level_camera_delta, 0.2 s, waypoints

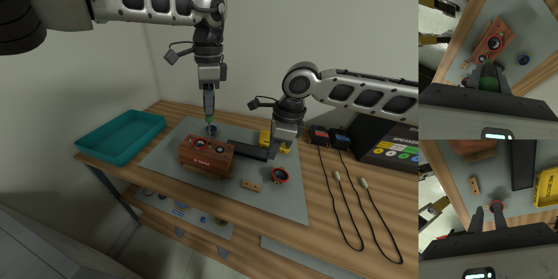R 189 300 299, 1 100 0, 36 -1 93, 22. L -2 190 373, 1 100 1, -5 -1 100, 29. Base. Head 0 40. Camera 1294, 0 64 77, 100 0 0

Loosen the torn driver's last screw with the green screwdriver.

R500500500 L500500500500555500471 B500500500
